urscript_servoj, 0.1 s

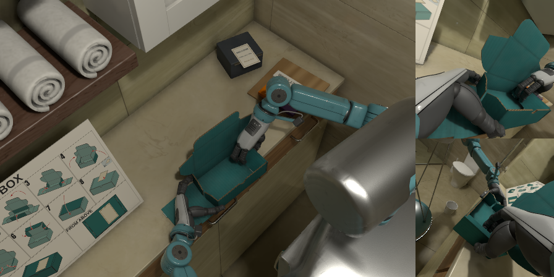R joints 33 32 -33 96 73 -79 -54, 435 -146 890, 1 4 -100, 8 100 4, 29, tips 15 26 123, 21 69 125, 4 70 125. L joints 9 18 -25 91 85 -33 6, 440 20 881, -8 -94 -33, -100 8 0, 96, tips 14 13 122, 22 -114 119, 5 -113 123. Torso joints 361. Base. Camera 30 366 2010, 40 -35 -84, -71 -71 -4
servoj([0.5751, 0.5627, -0.5695, 1.6794, 1.2812, -1.3730, -0.9345]) # right
rq_move(177) # right
set_thumb([0.015, 0.026, 0.123]) # right
set_index([0.021, 0.069, 0.125]) # right
set_middle([0.004, 0.070, 0.125]) # right
servoj([0.1525, 0.3174, -0.4429, 1.5926, 1.4828, -0.5813, 0.1064]) # left
rq_move(0) # left
set_thumb([0.014, 0.013, 0.122]) # left
set_index([0.022, -0.114, 0.119]) # left
set_middle([0.005, -0.113, 0.123]) # left
set_torso([0.361])
set_base([0.000, 0.000, 0.0000])

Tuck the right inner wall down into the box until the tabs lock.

servoj([0.5750, 0.5692, -0.5718, 1.6846, 1.2747, -1.3773, -0.9309]) # right
rq_move(206) # right
set_thumb([0.016, 0.034, 0.123]) # right
set_index([0.021, 0.063, 0.124]) # right
set_middle([0.004, 0.067, 0.125]) # right
servoj([0.1539, 0.3159, -0.4456, 1.5885, 1.4799, -0.5831, 0.1103]) # left
rq_move(1) # left
set_thumb([0.013, 0.007, 0.123]) # left
set_index([0.021, -0.111, 0.120]) # left
set_middle([0.005, -0.103, 0.125]) # left
set_base([0.000, 0.000, 0.0001])
